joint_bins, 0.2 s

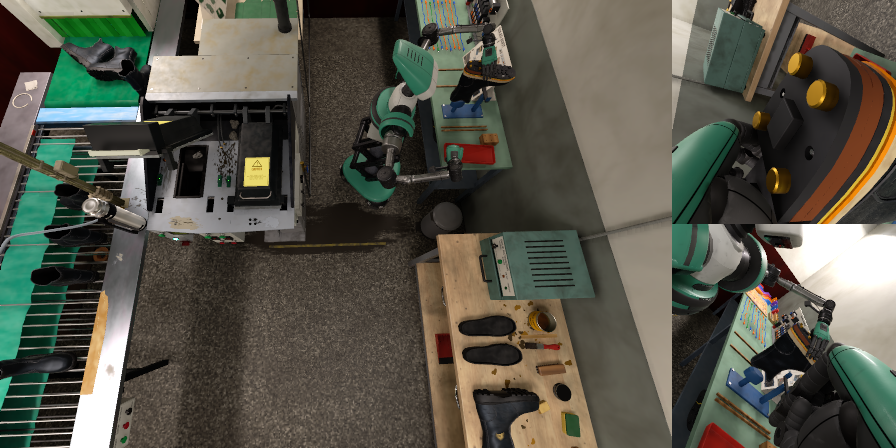R joints 78 90 -40 100 159 -97 -74, 336 -306 1230, 14 47 -87, -26 87 42, 0, tips 21 44 80, 17 48 124, 6 44 74, -10 40 66, -22 39 60. L joints -34 93 67 100 123 -77 -72, 464 376 1162, 44 5 -89, -17 99 -3, 81, tips 17 -1 125, 22 -97 125, 5 -98 126, -11 -100 121, -27 -92 108. Torso joints 254. Base. Camera -19 -1181 2448, -7 26 -96, 95 30 1

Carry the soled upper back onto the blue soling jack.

128 128 128 128 128 128 128 0 128 128 128 128 128 128 128 128 128 128 128 128 128 128 128 129 125 126 125 120 133 137 175 128 128 128 128 128 128 128 128 128 128 128 128 128 128 128 128 128 128 128
